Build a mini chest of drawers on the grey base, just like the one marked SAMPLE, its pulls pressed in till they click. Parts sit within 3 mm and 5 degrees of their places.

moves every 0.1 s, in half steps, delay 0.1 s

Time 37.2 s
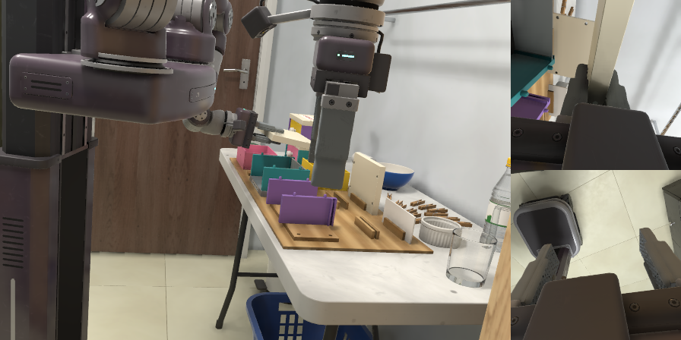C514 R527531372500600500492500400094e492424403 L526559578597509522509400502020e466491589

L448544490501506487500
L462542492500502496500
L480528496
L494510499
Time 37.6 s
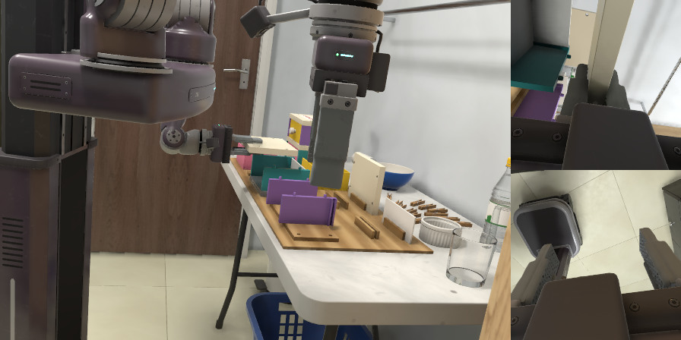C514 R527531372500600500492500400094e492424403 L515567576598500519500400501020e452503586

hold
hold
hold
hold
L519502511501500498500
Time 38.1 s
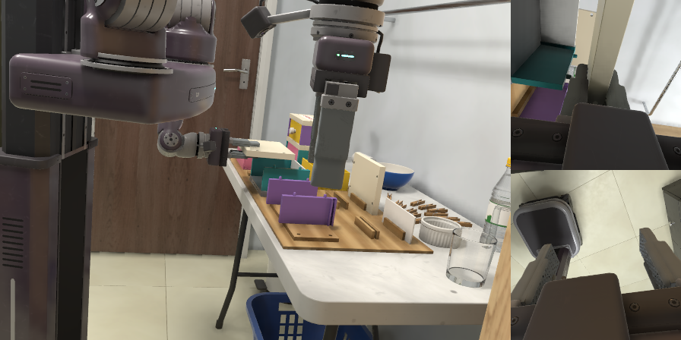C514 R527531372500600499492499400094e492424403 L515568576598501519501400501020e452502586

L541506522502500496500
L552508525502500495500
L550510524
L534516517
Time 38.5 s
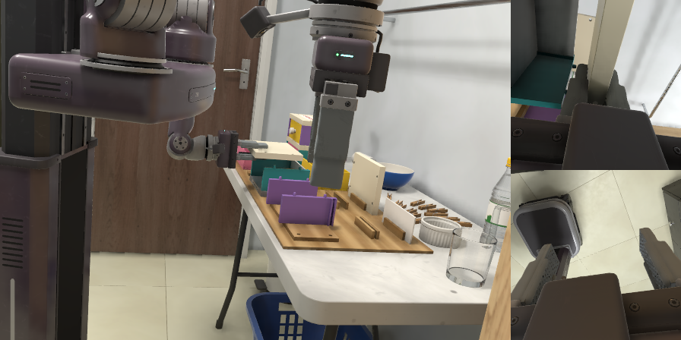C514 R527531372500600499492499400094e492424403 L524570581598498519498400500020e467505589

L514518508501500498500
L504514502
L500508500
L502502501
